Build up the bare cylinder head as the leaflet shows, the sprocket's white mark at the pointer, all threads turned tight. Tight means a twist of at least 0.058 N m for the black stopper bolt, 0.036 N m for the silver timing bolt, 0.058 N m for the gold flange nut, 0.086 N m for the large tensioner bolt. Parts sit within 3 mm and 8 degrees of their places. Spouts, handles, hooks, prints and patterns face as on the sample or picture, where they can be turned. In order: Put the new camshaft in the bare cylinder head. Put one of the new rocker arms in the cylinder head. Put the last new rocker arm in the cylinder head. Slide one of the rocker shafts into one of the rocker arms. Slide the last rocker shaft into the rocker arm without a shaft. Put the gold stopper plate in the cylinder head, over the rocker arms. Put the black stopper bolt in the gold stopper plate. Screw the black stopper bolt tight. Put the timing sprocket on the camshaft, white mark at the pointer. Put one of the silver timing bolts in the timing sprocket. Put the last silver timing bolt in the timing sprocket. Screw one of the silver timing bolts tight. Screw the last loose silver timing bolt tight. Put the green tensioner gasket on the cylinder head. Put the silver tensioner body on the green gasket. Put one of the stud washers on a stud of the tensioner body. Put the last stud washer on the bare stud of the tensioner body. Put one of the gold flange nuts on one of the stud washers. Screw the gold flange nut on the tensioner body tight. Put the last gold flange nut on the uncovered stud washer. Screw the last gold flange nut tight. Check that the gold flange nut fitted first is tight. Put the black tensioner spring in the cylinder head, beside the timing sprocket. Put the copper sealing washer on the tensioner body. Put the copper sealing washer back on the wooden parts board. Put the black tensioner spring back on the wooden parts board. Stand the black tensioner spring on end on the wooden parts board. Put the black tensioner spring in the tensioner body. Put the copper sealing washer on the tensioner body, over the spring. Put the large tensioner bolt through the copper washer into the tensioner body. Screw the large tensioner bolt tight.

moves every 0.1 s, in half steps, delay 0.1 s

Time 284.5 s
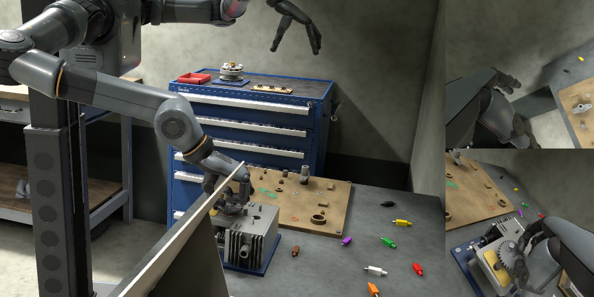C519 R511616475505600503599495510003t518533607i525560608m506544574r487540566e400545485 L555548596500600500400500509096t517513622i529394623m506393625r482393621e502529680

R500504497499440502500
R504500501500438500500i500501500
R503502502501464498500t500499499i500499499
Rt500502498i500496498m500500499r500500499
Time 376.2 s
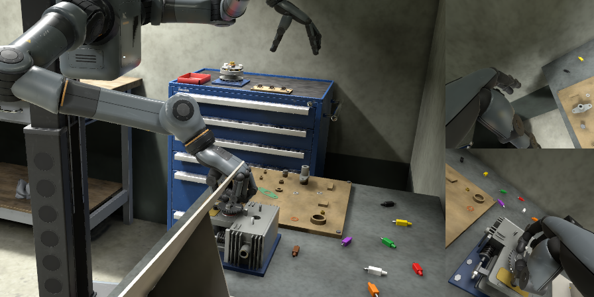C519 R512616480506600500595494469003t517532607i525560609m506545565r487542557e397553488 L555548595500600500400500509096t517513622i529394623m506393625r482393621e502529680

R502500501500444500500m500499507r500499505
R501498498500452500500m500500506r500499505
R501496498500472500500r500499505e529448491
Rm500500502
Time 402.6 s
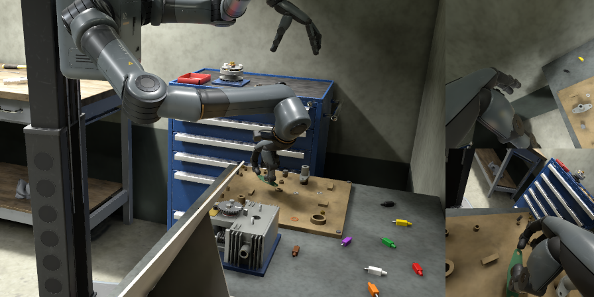C519 R536627549500600500470500595014t517525608i526567609m506545566r487542558e462568508 L555548596500600500400500509096t517513622i529394623m506393625r482393621e502529680

R490444427500530500500
R488456416500530500500t501504499i500496499
R490466410500530500500
R490476407500532500500
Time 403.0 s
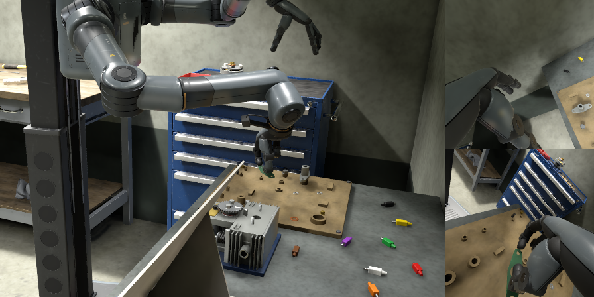C519 R533616533500600499492501600014t517525608i526567609m506545566r487542558e453562498 L555548595500600500400500509096t517513622i529394623m506393625r482393621e502529680

R489482404500532500500
R489486401500532500500
R489490404500530500500
R490492403498530499500
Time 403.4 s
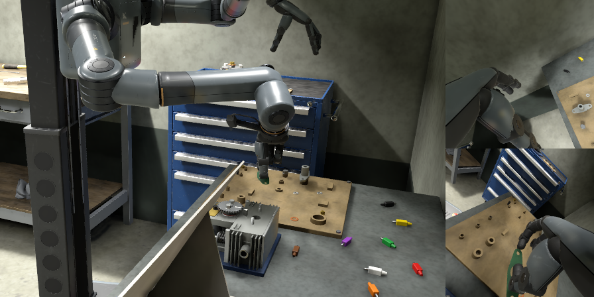C519 R531612512500600500516500599014t517525608i526567609m506545566r487542558e444558491 L555548595500600500400500509096t517513622i529394623m506393625r482393621e502529680

R490496403497530500500e473476483
R489498401499532502500
R490502407500530500500
R492512418498526499500
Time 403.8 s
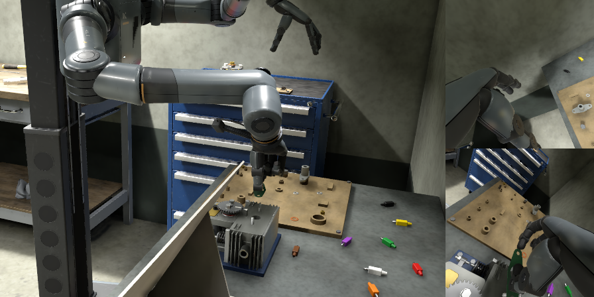C519 R529612492500600499538501592014t517525608i526567609m506545566r487542558e438553488 L555548595500600500400500509096t517513622i529394623m506393625r482393621e502529680

R493520434498522499500
R494522459498516499500
R498518482
R501508496500502500500
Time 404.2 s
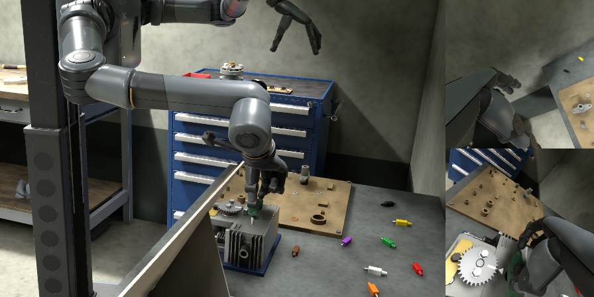C519 R527616479501600499551501586014t517525608i526567609m506545566r487542558e436554487 L555548595500600500400500509096t517513622i529394623m506393625r482393621e502529680

hold
hold
R499500502
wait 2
R502500501
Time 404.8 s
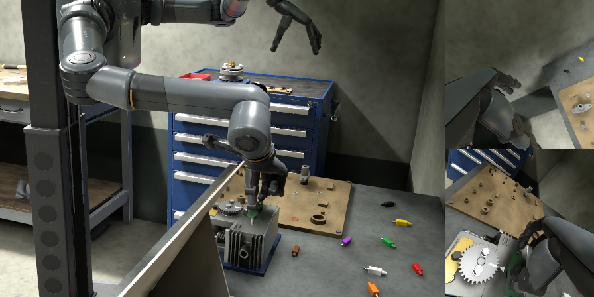C519 R527616479500600499551501586014t517525608i526567609m506545566r487542558e436554488 L555548595500600500400500509096t517513622i529394623m506393625r482393621e502529680

R503502502
hold
R502502501
R502502501
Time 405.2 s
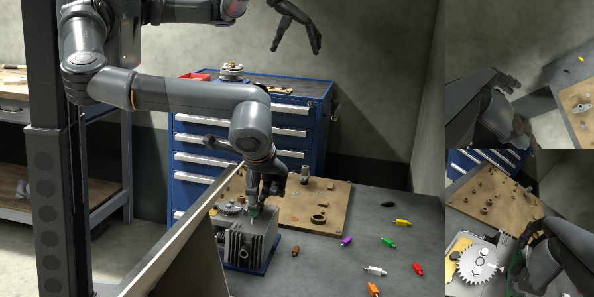C519 R528617480500600499551501586014t517525608i526567609m506545566r487542558e437554488 L555548595500600500400500509096t517513622i529394623m506393625r482393621e502529680

R502504501
hold
R502502501
R500502500
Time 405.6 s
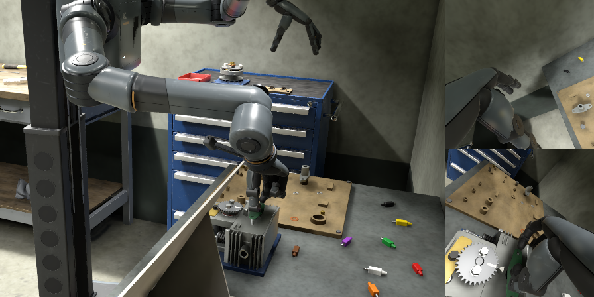C519 R528617480500600499551501586014t517525608i526567609m506545566r487542558e437555488 L555548595500600500400500509096t517513622i529394623m506393625r482393621e502529680

R499504502
R497506500
R497512500t501504499i500496499
R497516500
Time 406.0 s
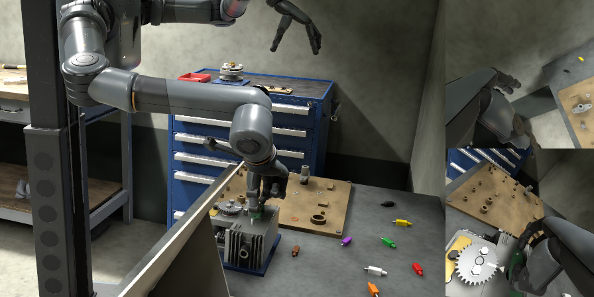C519 R528618480501600499551501586013t517526607i526566609m506545566r487542558e438555488 L555548596500600500400500509096t517513622i529394623m506393625r482393621e502529680

R499514502i500495498
R500516500t501505498m500500501r500500501
Rt501505498i500498499r500500502
R498514499i500498500m500499502
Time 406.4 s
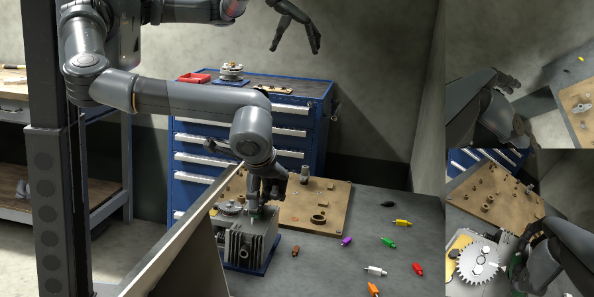C519 R528619480500600498551502586010t517526608i525561607m506545566r487542559e438556488 L555548596500600500400500509096t517513622i529394623m506393625r482393621e502529680

Rt501505498
Rt501505498i500498500r500499501
Rt501505498i500498500m500500501
R501502498500500500500
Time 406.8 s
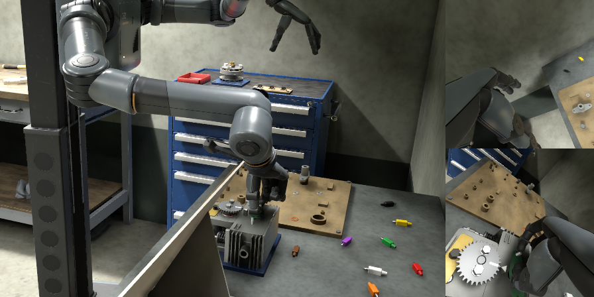C519 R528619480500600497551502586008t516528608i525561608m506544568r487541560e438556488 L555548596500600500400500509096t517513622i529394623m506393625r482393621e502529680

hold
Ri500498499
hold
hold
hold
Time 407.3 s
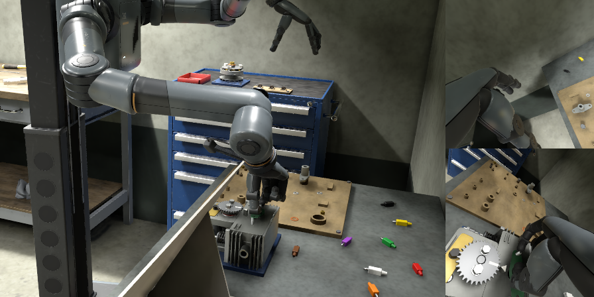C519 R528619480500600497551503586008t517528608i525561608m506544569r487541561e438556488 L555548596500600500400500509096t517513622i529394623m506393625r482393621e502529680

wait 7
Rt501504498
Rt501502499i500499499
Rt500499500i500501500
hold
Rt500498500i500502500
Rt500497500i500503500
Rt500496500i500504500
Rt500492500i501508501m500500503r500500502
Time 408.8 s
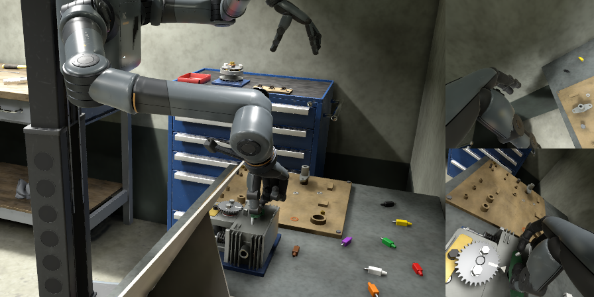C519 R528619480500600497551503586011t517526609i525563608m506544569r487541561e438556488 L555548596500600500400500509096t517513622i529394623m506393625r482393621e502529680

Rt500492500m500500504r500499504
Rt501493499m500500505r500499504
Rr500500503
R496500492t501496499r500500502
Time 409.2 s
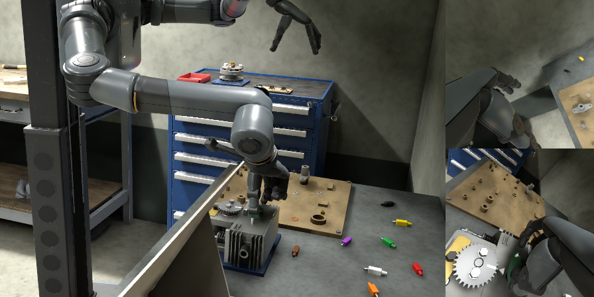C519 R529619480500600497551503586021t517520608i526571609m506544573r487540564e438556488 L555548596500600500400500509096t517513622i529394623m506393625r482393621e502529680

R496492492m500500501 L499500494
R496480495t500499500r500500501
R500470500t500503500
R500474503t500504500 L499500504
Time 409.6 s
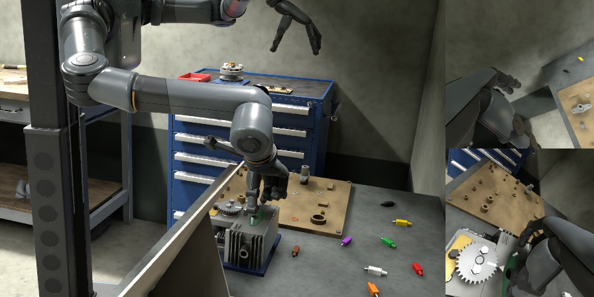C519 R528617479500600497551502586024t518517607i526571609m506544575r487540566e437555488 L555548595500600500400500509096t517513622i529394623m506393625r482393621e503529680

R502486504
hold
hold
hold
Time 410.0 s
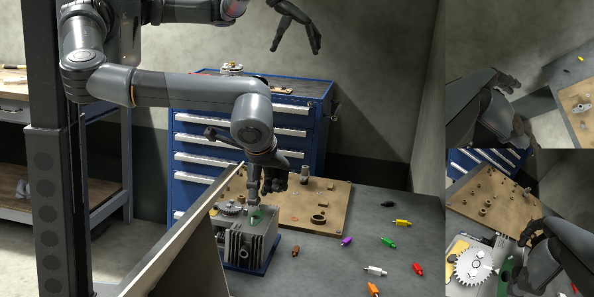C519 R528614480500600497551502586020t518520607i526571609m506544575r487540567e437553487 L555548596500600500400500509096t517513622i529394623m506393625r482393621e503529680

hold
R501492506500502500500
R506484516500504500500t500501500i500499500
R515478538500510500500i500498499
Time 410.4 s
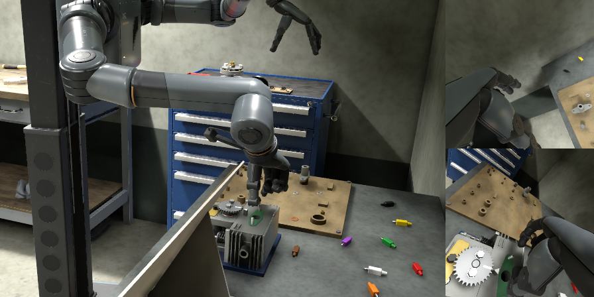C519 R529613480500600497552502586020t518521607i526571609m506544575r487540567e437553487 L555548595500600500400500509096t517513622i529394623m506393625r482393621e502529680

R524478559503516500500i500499500
R533484577503520500500
R539492591503524500500
R541498595501524498500
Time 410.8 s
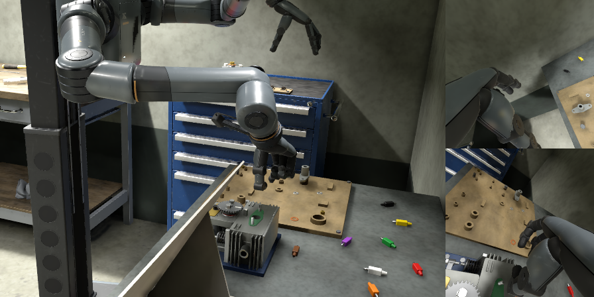C519 R534609491500600498560501580019t518522607i526570609m506544575r487540567e435553487 L555548595500600500400500509096t517513622i529394623m506393625r482393621e502529680

R542500596501524498500e513508506
R541502595503524500500e520510509
R541502595504524498500
R541504595502524497500
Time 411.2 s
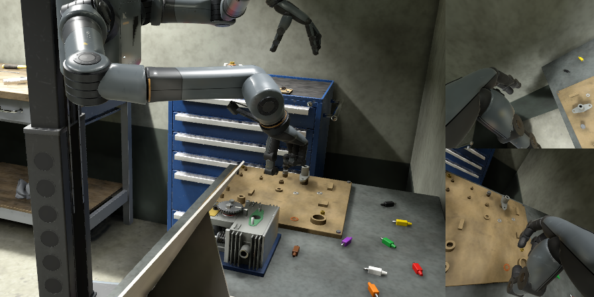C519 R543609512500600499574501567019t518522607i526570609m506544575r487540567e438555488 L555548595500600500400500509096t517513622i529394623m506393625r482393621e502529680

R541504595501524498500
R541506595501524498500
R541508595502524497500
R541512595502526497500
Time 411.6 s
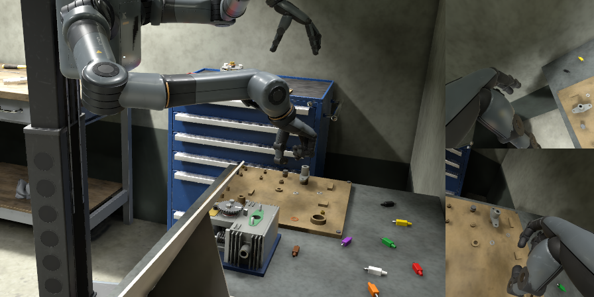C519 R552610532500600500585500553019t518522607i526570609m506544575r487540567e446561493 L555548595500600500400500509096t517513622i529394623m506393625r482393621e502529680

R539516591501526498500
R539522591501524498500
R538528588502524497500
R532538576502522497500
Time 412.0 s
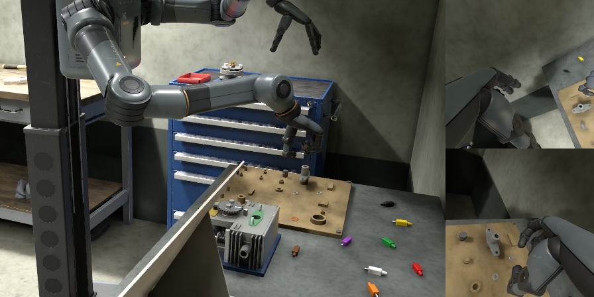C519 R560613552502600501593498537019t518522607i526570609m506544575r487540567e456569504 L555548595500600500400500509096t517513622i529394623m506393625r482393621e502529680

R524546559501518498500
R513540534500512500500
R507528515501506498500
hold
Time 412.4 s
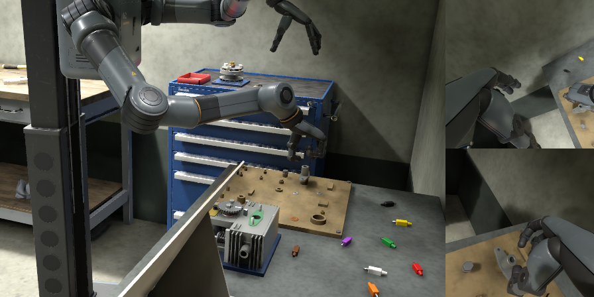C519 R566622565503600502597497524019t518522607i526570609m506544575r487540567e461576515 L555548596500600500400500509096t517513622i529394623m506393625r482393621e502529680

R498504499500502500500
hold
hold
R500506500
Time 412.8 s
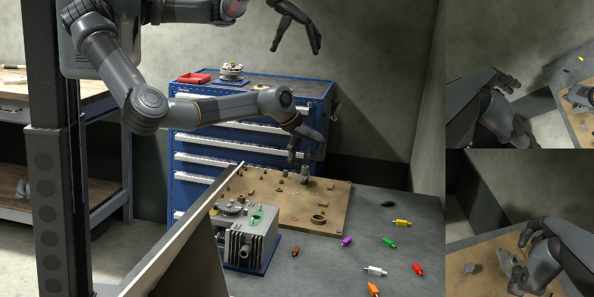C519 R566623565503600502597497522019t518522607i526570609m506544575r487540567e461577516 L555548595500600500400500509096t517513622i529394623m506393625r482393621e502529680

R501512498
R500520497498498499500
R498524499
R497522500
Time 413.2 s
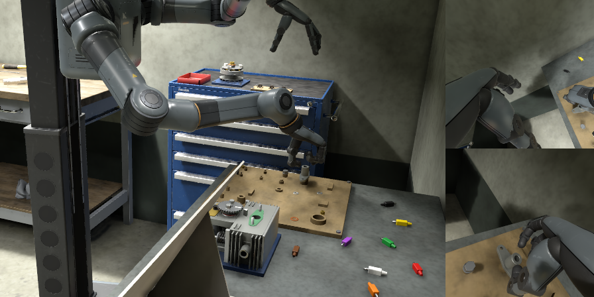C519 R566626565503600501597496523019t518522607i526570609m506544575r487540567e461578517 L555548595500600500400500509096t517513622i529394623m506393625r482393621e502529680

R499514502
R500506500
hold
hold
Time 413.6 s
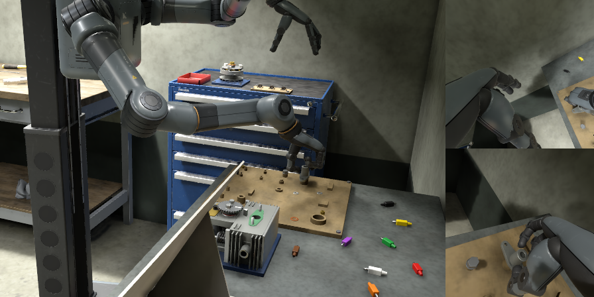C519 R566629565503600501597496523019t518522607i526570609m506544575r487540567e461579518 L555548595500600500400500509096t517513622i529394623m506393625r482393621e502529680

Rt499504500i499495500
hold
Rt500504500i500495500
Rt500503500i499495500
Ri499495500
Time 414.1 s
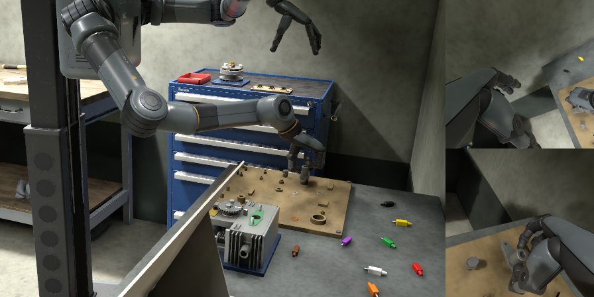C519 R566629565504600501597496523013t517525607i526565609m506544575r487540567e460579518 L555548595500600500400500509096t517513622i529394623m506393625r482393621e502529680

Rt500502500i500495500
Rt500503500i500501500
Rt500501500i500498499
Rt501505498i500494497m500500498r500500498
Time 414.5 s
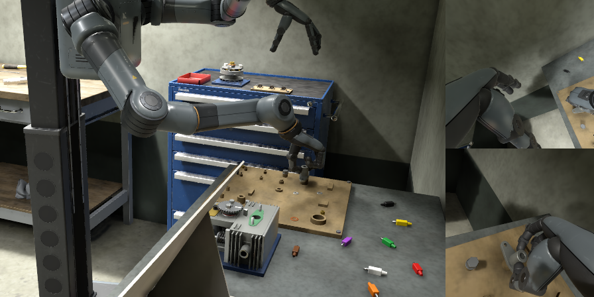C519 R566629565504600501597496523008t517528608i525562609m506544575r487540567e461579518 L555548595500600500400500509096t517513622i529394623m506393625r482393621e502529680

Rt501508496i499489494m500500497r500500497
R500498500t501510496i499489494m500500497r500500497
R500494500t501511496i499489494m500500497r500500497
R500484500m500500497r500500497
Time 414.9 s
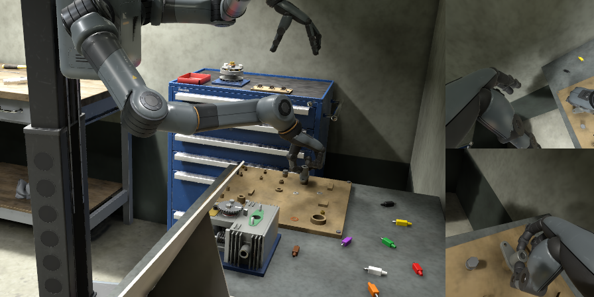C519 R566629565503600501597496523006t517529607i525560608m506544572r487540564e461579518 L555548595500600500400500509096t517513622i529394623m506393625r482393621e502529680

R498474499t502508497i499490495m500500497r500500497
R498470499t502504498i499493497m500500497r500500497
R499474502t502504499i499494498m500500497
R499482502t502505499i499493497m500500497r500501497
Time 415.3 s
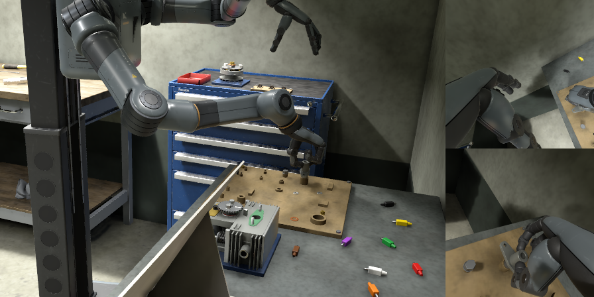C519 R566625565504600501597496523006t516529607i525560609m506544568r487540560e461578517 L555548595500600500400500509096t517513622i529394623m506393625r482393621e502529680

Rt502506498i499491496m500500497
Rt502508497i499490495
Rt502509496i499490494m500501498r500501499
Rt502510496i499489494
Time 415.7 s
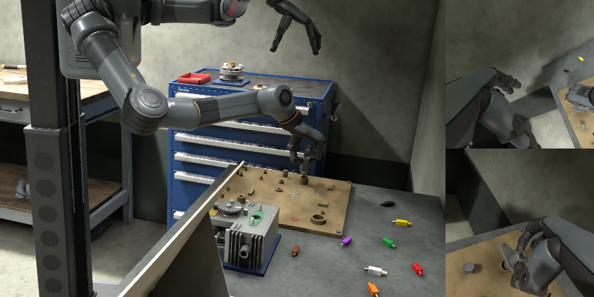C519 R566623565504600501597496523006t517529607i525560609m506544565r487541557e461577516 L555548595500600500400500509096t517513622i529394623m506393625r482393621e502529680

R500492497r500502499
R498482496t503510496
R492466484
R483450466500502500500e487478464
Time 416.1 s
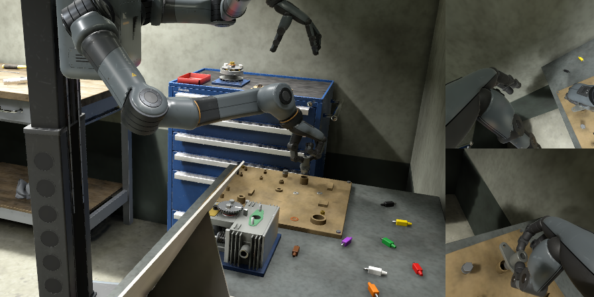C519 R566621565504600501597496523007t516529607i525560609m506545563r486543556e461577515 L555548595500600500400500509096t517513622i529394623m506393625r482393621e502529680

R475444445
R469448426500502500500
R463460417
R461468413500502500500
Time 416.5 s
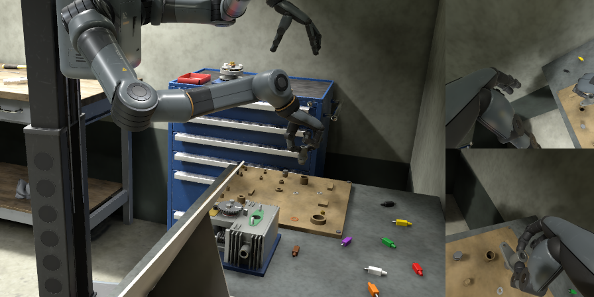C519 R561610554504600501597496522007t517529607i525560609m506545563r486543556e456572506 L555548596500600500400500509096t517513622i529394623m506393625r482393621e502529680

R460476411
R461482409499502502500
R460486408499502502500
R458488407499504502500
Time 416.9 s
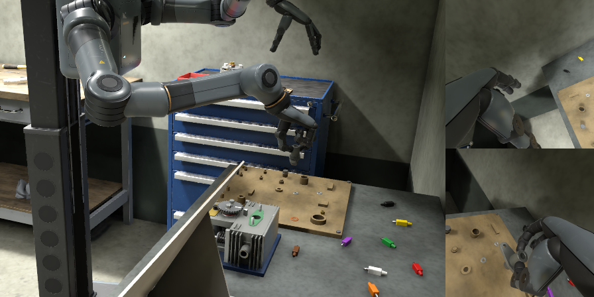C519 R553605535504600501598496521007t517529607i525560609m506545563r486543556e443566495 L555548595500600500400500509096t517513622i529394623m506393625r482393621e502529680

R458490407
R460494408500502500500
R458496407500502500500
R459496405
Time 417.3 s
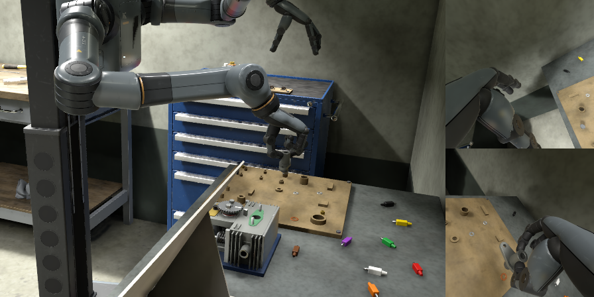C519 R544603515504600501598496519007t517529607i525560609m506545563r486543556e431558488 L555548595500600500400500509096t517513622i529394623m506393625r482393621e502529680

R461498406500502500500
R458500407
R458504407497504500500
R460508408
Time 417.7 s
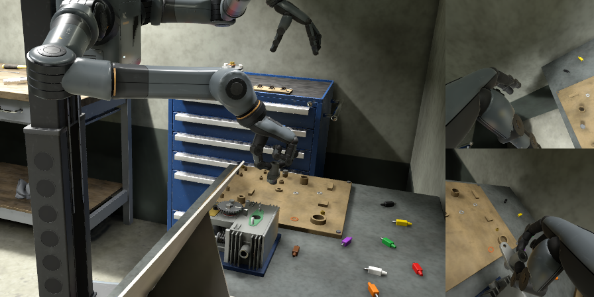C519 R535603494504600501598495518007t517529607i525560609m506545563r486543556e420550484 L555548595500600500400500509096t517513622i529394623m506393625r482393621e502529680

R464518419
R471530430500502500500
R479534451
R488526475
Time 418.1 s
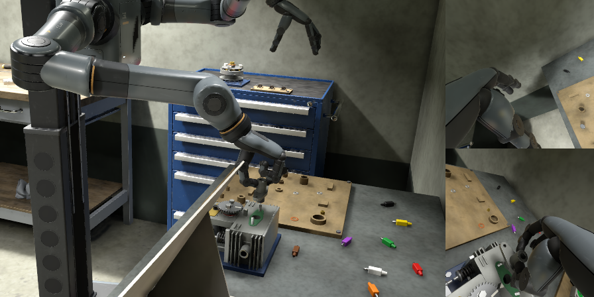C519 R527607477505600500599495516007t517529607i525560609m506545563r486543556e414548484 L555548595500600500400500509096t517513622i529394623m506393625r482393621e502529680

R496516492
hold
hold
hold
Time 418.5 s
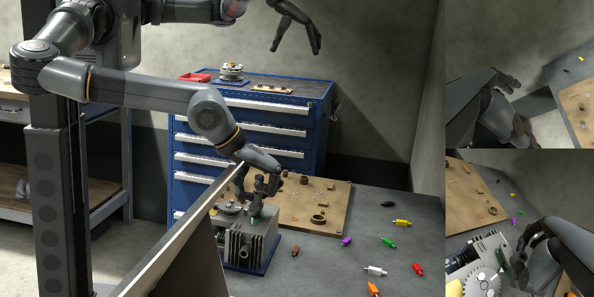C519 R525611473504600500599496516007t517529607i525560609m506545563r486543556e413549484 L555548595500600500400500509096t517513622i529394623m506393625r482393621e502529680

hold
R500500500
R500502500
R500504500498502499500
R500504500
